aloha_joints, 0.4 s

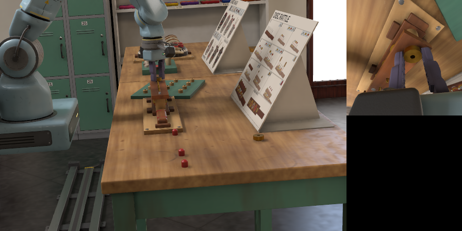R joints 0 27 24 126 -30 35 -103, 434 126 87, 0 0 -100, 73 68 0, 24. Torso joints 505. Base. Camera 386 -1626 405, 5 97 -25, 100 -7 -6
[0.005, 0.474, 0.411, 2.207, -0.525, 0.614, -1.792, 0.34, 0.505, 0.000, 0.000, 0.000]

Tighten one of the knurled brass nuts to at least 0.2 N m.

[-0.244, 0.449, 0.137, 2.205, -0.273, 0.578, -1.052, 0.00, 0.506, 0.000, 0.000, 0.000]
